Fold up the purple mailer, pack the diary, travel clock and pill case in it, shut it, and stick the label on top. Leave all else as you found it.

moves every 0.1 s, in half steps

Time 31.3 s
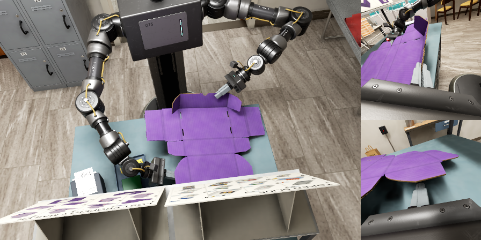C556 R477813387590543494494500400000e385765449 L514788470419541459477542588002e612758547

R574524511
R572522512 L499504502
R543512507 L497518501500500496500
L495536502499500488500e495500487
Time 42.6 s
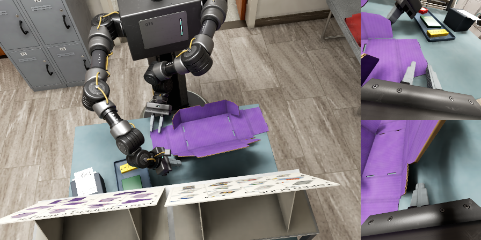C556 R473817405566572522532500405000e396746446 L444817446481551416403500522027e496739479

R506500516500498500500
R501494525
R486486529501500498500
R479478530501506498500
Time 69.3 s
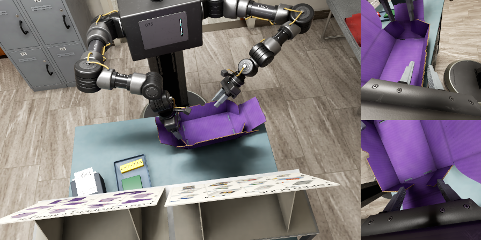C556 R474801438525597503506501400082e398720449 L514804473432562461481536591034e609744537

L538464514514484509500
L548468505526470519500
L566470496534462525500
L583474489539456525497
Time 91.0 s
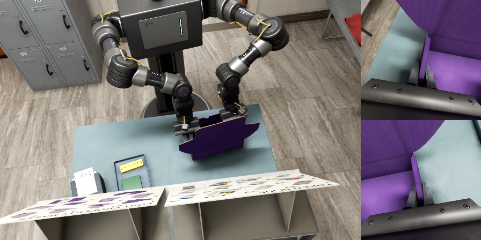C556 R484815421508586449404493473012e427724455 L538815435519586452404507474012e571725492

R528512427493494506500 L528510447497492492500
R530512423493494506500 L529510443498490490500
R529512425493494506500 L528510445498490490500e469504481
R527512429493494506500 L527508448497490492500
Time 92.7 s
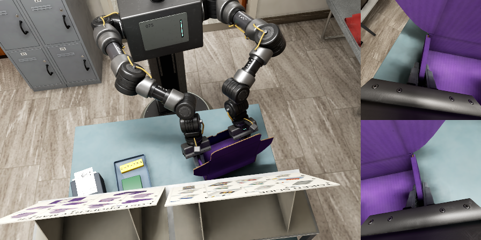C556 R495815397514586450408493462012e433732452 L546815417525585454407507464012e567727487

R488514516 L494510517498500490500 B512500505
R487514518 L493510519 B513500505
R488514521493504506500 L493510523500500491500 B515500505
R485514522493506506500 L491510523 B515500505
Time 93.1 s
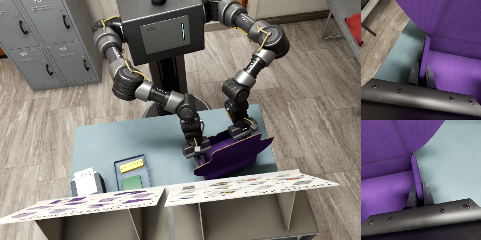C556 R495815396514586450408493462012e432730445 L547815417525585454407507463012e570726483

R483514523 L490510522500502491500 B515500505
R482512525 L489510523 B515500505
R483514523493506506500 L490510522 B515500505
R483514523 L490510522500502491500 B514500505
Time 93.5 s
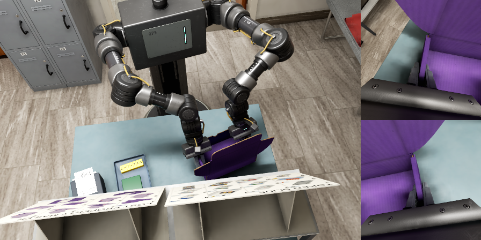C556 R495815396514586450408493462012e432728437 L547815417525586455407507463012e573726479

R483512521 L491508520 B514500505
R485514517493504506500 L492510516 B512500504
R487512514493504506500 L494508513498502490500 B510500503
R487512509493504506500 L494508508 B508500503
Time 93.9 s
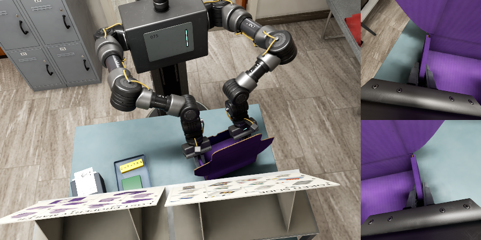C556 R495815396514586450408493462012e432727431 L547815417525586455407507463012e575725475

R488512506 L495508506 B507500502
R490512502493504506500 L497508501
R491512496 L499508497 B502500500
R491512496493504506500 L498508495498500490500
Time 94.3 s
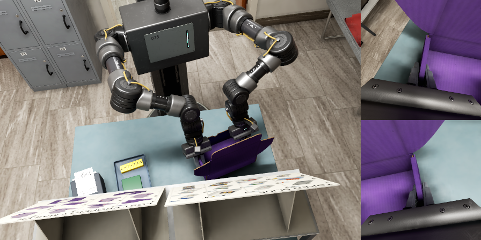C556 R495815396514585450408493462012e432726428 L547815417525585454407507464012e575725473

R492514494 L498510495
hold
R493514492
L498508495
hold
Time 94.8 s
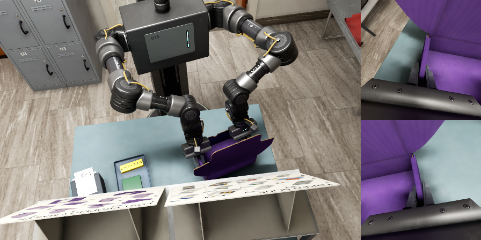C556 R495815396514585450407493463012e432726428 L547815417524586454407507464012e575725473

R494514493 L499510497
hold
hold
R499502497500500500516 L499502497500500500516
hold
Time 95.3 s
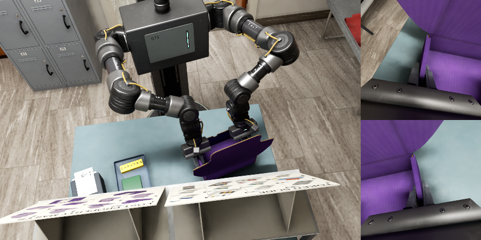C556 R494815396515586452407495463018e431726428 L546815416522586454407505465016e577725474

hold
hold
R504494495496500503500 L504494497498498495500
R510476485494498504500 L511476490499496493500
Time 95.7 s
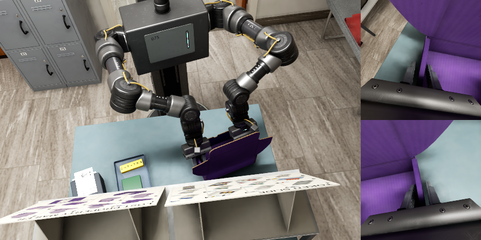C556 R495814395513586450408492463028e432726428 L547814416525585455407508464028e576725473

R511458481493498506500 L513458486499496493500
R503446493 L504446495
R497440505 L497440505499498497500e489452508
R494436508 L496436509e482434514
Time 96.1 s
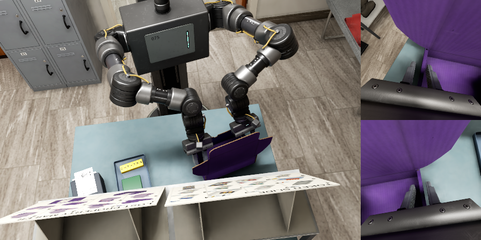C556 R496802394512585448408489462028e433719430 L548802415528584454408510462028e574717474

R488442506503502499505 L496440509500508500500e500438524
R473456501507504499500 L498448508498528504500
R454472494512506499522 L503460512497546507505
R431490487513506500500 L509466522495556506500
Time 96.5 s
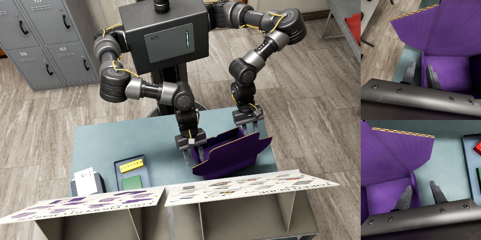C556 R488793393511587453407493465050e426712430 L548791418514584448401507485032e581708483

R408502483513506500518 L514468531495560506509
R392510480513506500500 L516468541494564508500
R388516480513506500514e401504488 L517472548494564508504
R386520479513506502500e401506495 L523474553494562508500
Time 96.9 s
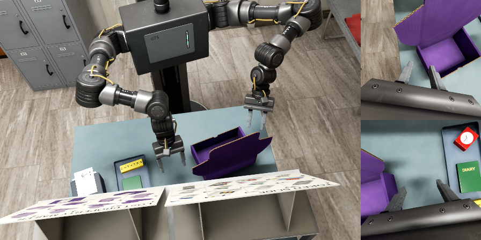C556 R465796389509592461405496468078e405712427 L552785427484582445405503532041e603713505

R390520481511506501513e403512498 L526474557496562509504e563532605
R389520478511506501500e403516503 L527476559496562509500e547528596
R389520478512506499507e408516507 L526474557494560508500e536524579
R392520480512504499500 L523474553495554506500
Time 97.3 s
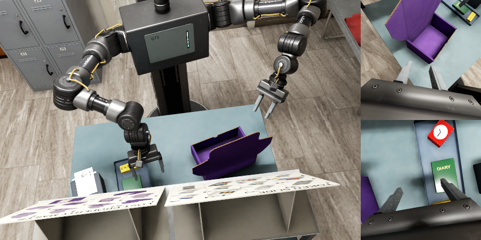C556 R441800384508595468404499472098e384715427 L558779439456578455428501570045e614719526

R400516481511504501500 L520478543497542505500
R417512485508504502500 L511490523500522504500
R443506489504504500500
R470504493
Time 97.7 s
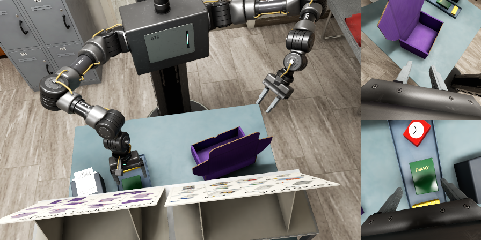C556 R425802382507596473403500475098e370718430 L560777444448576461439500580045e616721531

hold
hold
hold
hold
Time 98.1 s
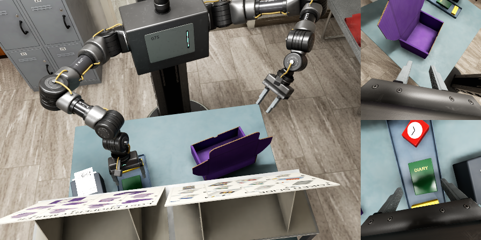C556 R425803382507596473403500475098e370719430 L560777444448576461439499579045e616721531

hold
R499498502
hold
hold
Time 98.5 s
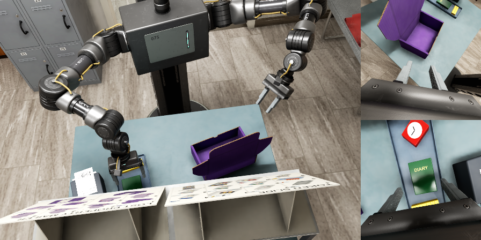C556 R425802382507596473403500475098e370718430 L560777444449576461439499579045e616721531

hold
R501526494502500501497
R502550487
R501556485500502500500
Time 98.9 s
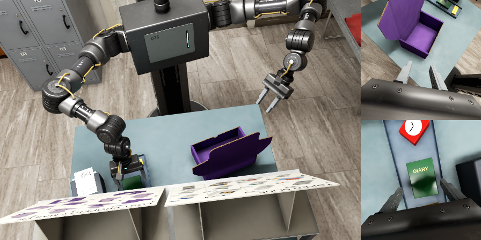C556 R425809380507596474403500475095e371722429 L560777444449576461439499579045e616721531

R502548486
R502542490
R502534492e510518494
R501520494e508504497
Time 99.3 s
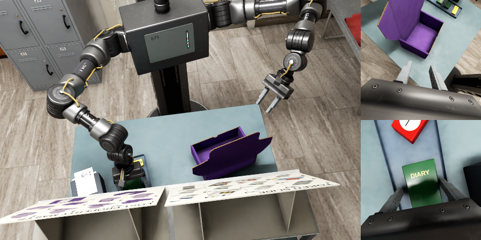C556 R425818378507596474403500476095e373727427 L560777444449576461439499579045e616721531

R501506498e503500499
hold
hold
hold
R500500500500500500480
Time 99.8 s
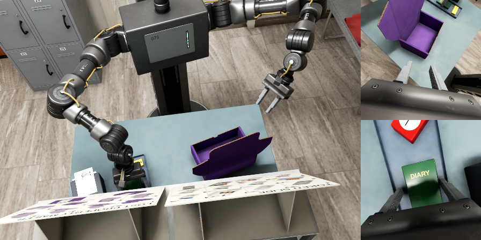C556 R425818378507596473403500476095e374727427 L560777444449576461439499579045e616721531

hold
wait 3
R500500500500500500494
hold
hold
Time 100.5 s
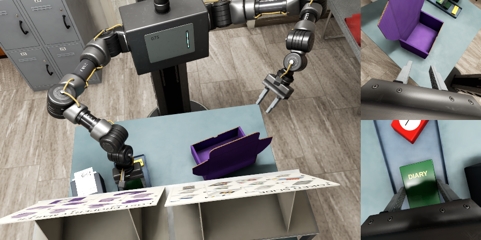C556 R425818378507596473403500476079e374727427 L560777444449576461439499579045e616721531

R500488500
R500476500
R500470500
R502468501
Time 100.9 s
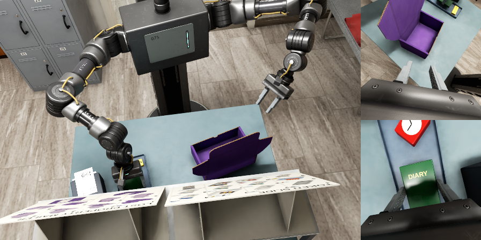C556 R425813377507596473403500476079e373725428 L560777444449576461439499579045e616721531

R516462508500498500500
R535456515500496500500
R563454521500496500500
R587456531500496500500
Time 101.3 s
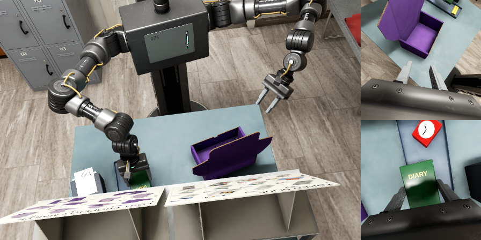C556 R435804381508596474404500473079e378720428 L560777444449576461439499579045e616721531

R604462538500494500500
R612466540e588470496
R614472541500496500500
R612474540500496500500
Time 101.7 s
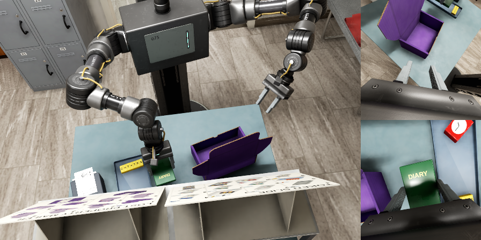C556 R460797390508596474405500470079e396714426 L560777444449576461439499579045e616721531

R614478541500496500500
R614482539500496500500
R614484539500496500500
R616486540500496500500
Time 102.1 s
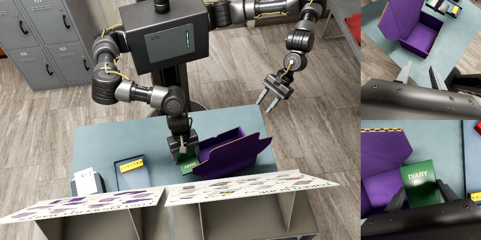C556 R485793398509596474406500467079e419712429 L560777444449576461439499579045e616721531

R613490538498494499500e604494532
R610496535499494497500
R593502529
R570508520500496500500
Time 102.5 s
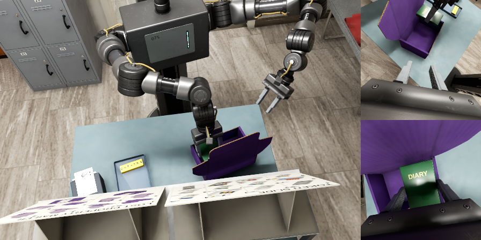C556 R507793405510596475407500464079e440713436 L560777444449576461439499579045e616721531

R540506510
hold
hold
hold
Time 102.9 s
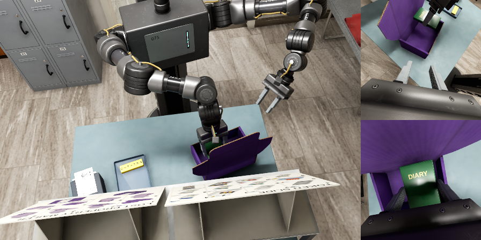C556 R510794406510596475407500463079e445714438 L560777444449576461439499579045e616721531

hold
hold
R500526500
R498556499
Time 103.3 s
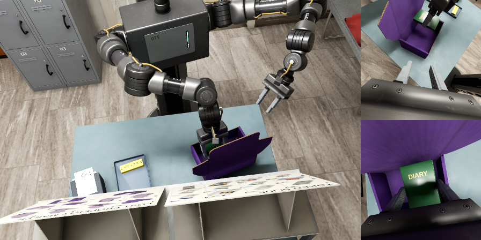C556 R510798406510596475407500463079e445715438 L560777444448576461439499579045e616721531

R498568499
R498566499500502500500
R497560501
R497556501
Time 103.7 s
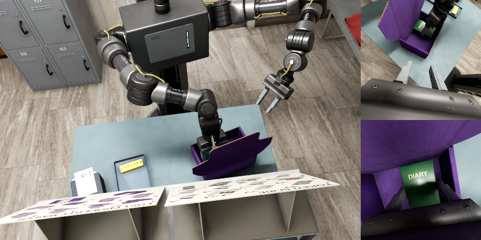C556 R510812406510596475407500464079e446725435 L560777444448576461439499579045e616721531

R498544499
R500532500
R500516500
R499506502500500500511
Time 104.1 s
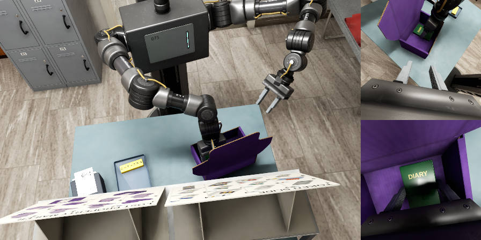C556 R510818405510596475407500464079e447730435 L560777444449576461439499579045e616721531

hold
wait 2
R500500500
hold
hold
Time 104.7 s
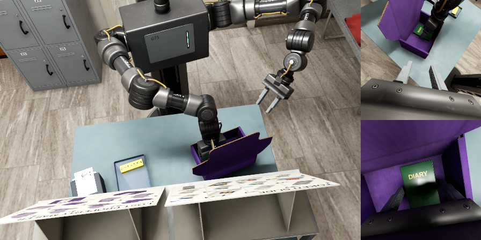C556 R510818406510596475407500464090e447730435 L560777444448576461439499579045e616721531

hold
R500472500
R499444502
R497424501
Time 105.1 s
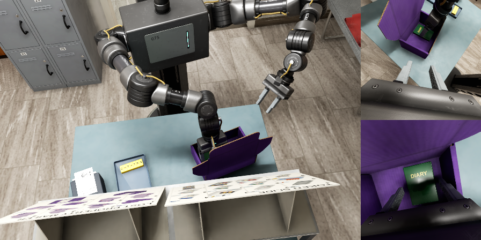C556 R510810406510596475407500464090e446726435 L560777444448576461439499579045e616721531

R496416503498502499500
R483426499496512500500e489444510
R467444491491524500497e486444511
R439462475488534503500e477450507
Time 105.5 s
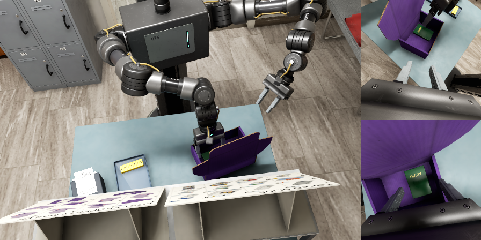C556 R505795404506595469403499476088e443714437 L560777444448576461439499579045e616721531

R414478461486540502500e461460497
R396490448486540502500e452466493
R392502444488536503497e451478488
R393510440488534501500e450496480
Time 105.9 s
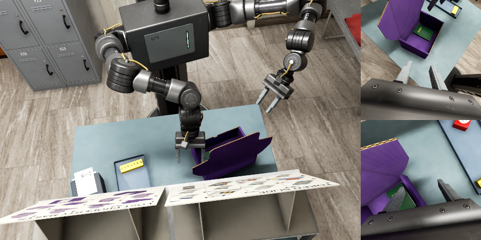C556 R482794393494591459400496505084e434707435 L560777444448576461439499579045e616721531

R395516437488532501500e447508477
R398522436488530503500
R401526433488530503497
R407530429488530501500
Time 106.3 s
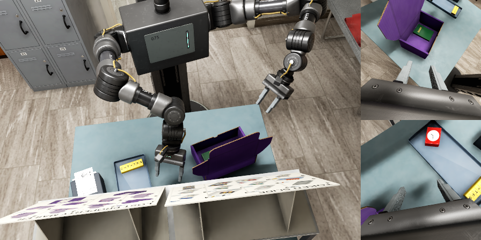C556 R460799379483587454404496529081e423710430 L560777444448576461439499579045e616721531

R412534425488532501500
R423536419488534503500
R435538418488534503500
R458536425488526501500
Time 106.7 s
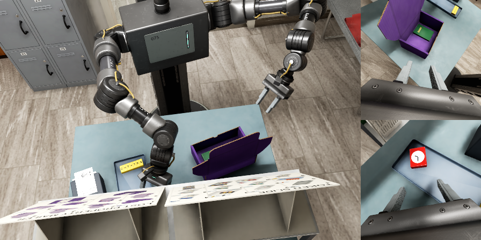C556 R444807361470583452414499551081e421721426 L560777444449576461439499579045e616721531

R480530440490518502500
R493516468495510502500e523542498
R500504491
hold
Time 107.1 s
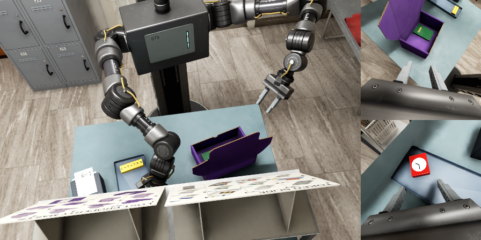C556 R442811355466581452418500557081e425730426 L560777444449576461439499579045e616721531

hold
hold
hold
R488508483
R473514467
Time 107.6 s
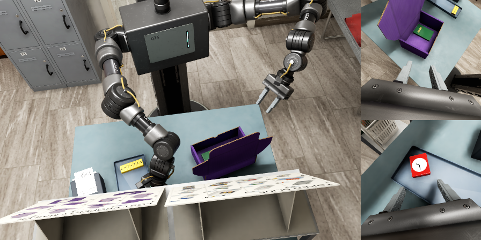C556 R442811354466581452418500557081e425730426 L560777444448576461439499579045e616721531

R467518462e487532494
R471518464e489536495
R475516468e495538496
R480512473e499534497
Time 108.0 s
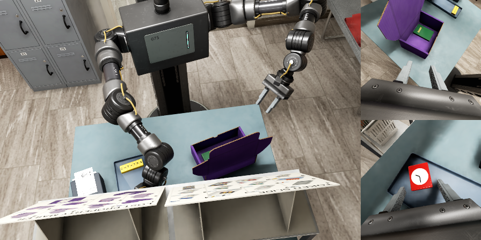C556 R435815346467581452418500557081e424738424 L560777444449576461439499579045e616721531

R483512476e501534498
R485512480e506524501
R491506487e507512499
R498500495
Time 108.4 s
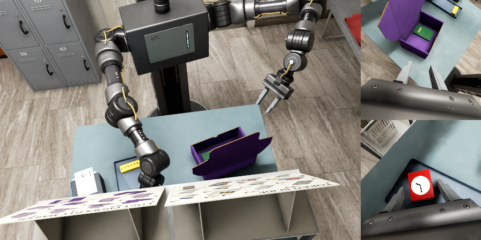C556 R432817342466581452418500557081e425743424 L560777444449576461439499579045e616721531

hold
hold
R500500500500500500469
hold
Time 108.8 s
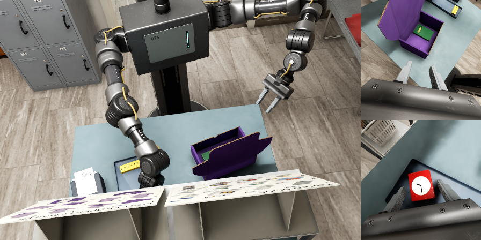C556 R432817342466581452418500557081e425743425 L560777444449576461439499579045e616721531

hold
hold
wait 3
R500500500500500500495
hold
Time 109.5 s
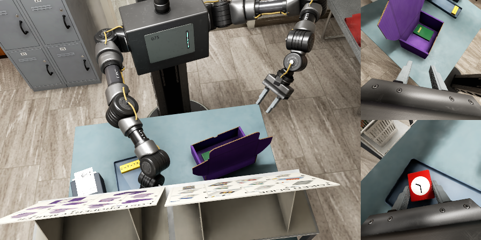C556 R432817342466581452418500557055e425744425 L560777444449576461439499579045e616721531

hold
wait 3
R498492504
R498484510
R496480522
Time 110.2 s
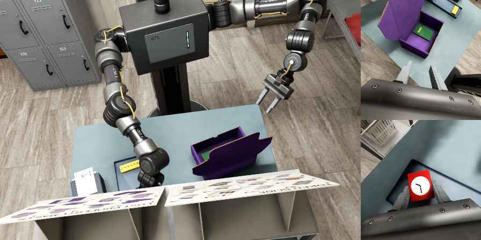C556 R432815343466581452418500557055e423741424 L560777444448576461439499579045e616721531

R495480538
R496476547
R495478553
R498478555500494500500
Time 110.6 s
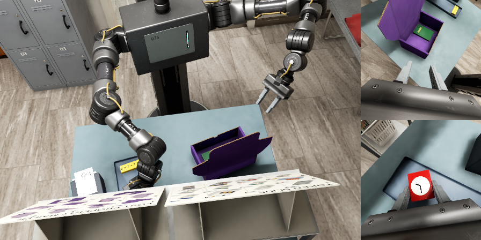C556 R431810354467581451417500556055e412734423 L560777444448576461439499579045e616721531

R509478555500484500500e454454503
R527476564501476498500e469448505
R547472573503470499500e486440511
R566470576502468501500e508440515
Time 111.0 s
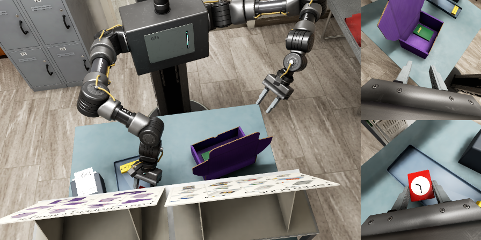C556 R439805368477581446408500539055e405722424 L560777444448576461439499579045e616721531

R579470575502468501500e524452514
R589472569502470501500e538462514
R595474565500472500500e554454521
R601476563500472500500e561456525
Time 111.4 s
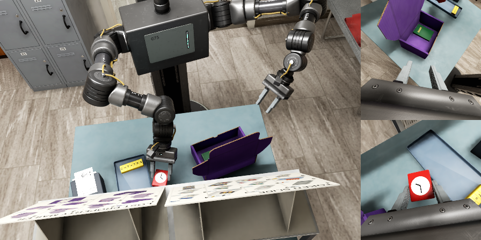C556 R458799383490581442402500517055e413712428 L560777444449576461439499579045e616721531

R600476559500472500500e560472522
R602478555502472501500e557482520
R606480553502472501500e559486521
R606482546501472498500e559490521
